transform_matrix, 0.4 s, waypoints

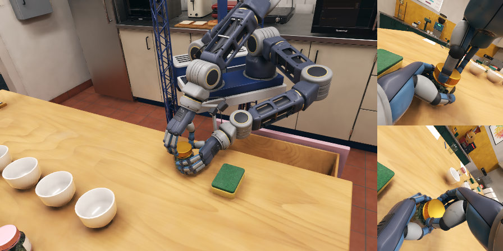R 664 -376 977, 0 0 -100, 42 -91 0, 46, tips 13 11 104, 18 69 105, 3 69 105, -10 63 102. L 660 -382 937, -33 -90 -28, -94 34 0, 52, tips 12 -7 104, 19 -71 106, 3 -73 105, -10 -75 102. Camera 1257 -499 1456, -81 20 -56, 29 96 -7
right matrix: 0.907 0.420 0.003 0.664 0.420 -0.907 0.002 -0.376 0.003 -0.001 -1.000 0.977; gripper: 0.046; thumb: 0.013 0.011 0.104; index: 0.018 0.069 0.105; middle: 0.003 0.069 0.105; ring: -0.010 0.063 0.102
left matrix: -0.094 -0.940 -0.328 0.660 -0.260 0.341 -0.903 -0.382 0.961 0.000 -0.277 0.937; gripper: 0.052; thumb: 0.012 -0.007 0.104; index: 0.019 -0.071 0.106; middle: 0.003 -0.073 0.105; ring: -0.010 -0.075 0.102

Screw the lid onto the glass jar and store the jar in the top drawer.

right matrix: 0.966 -0.260 -0.002 0.665 -0.260 -0.966 0.000 -0.377 -0.002 0.000 -1.000 0.975; gripper: 0.031; thumb: 0.016 0.049 0.091; index: 0.017 0.045 0.099; middle: 0.004 0.055 0.102; ring: -0.009 0.059 0.102
left matrix: -0.091 -0.941 -0.327 0.660 -0.262 0.339 -0.903 -0.383 0.961 0.003 -0.278 0.938; gripper: 0.038; thumb: 0.015 -0.044 0.095; index: 0.017 -0.048 0.101; middle: 0.003 -0.059 0.102; ring: -0.011 -0.069 0.102
